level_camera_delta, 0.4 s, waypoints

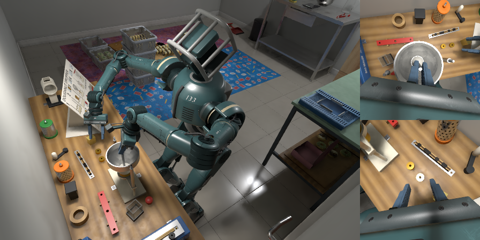R -363 916 814, 3 86 -50, -100 0 -6, 50. L -184 761 611, -35 93 -6, -19 -1 98, 9. Base. Camera 1790, 6 68 73, 100 -8 0

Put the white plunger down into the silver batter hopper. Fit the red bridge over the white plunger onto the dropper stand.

R500499500 L500500499500500500518 B500500500
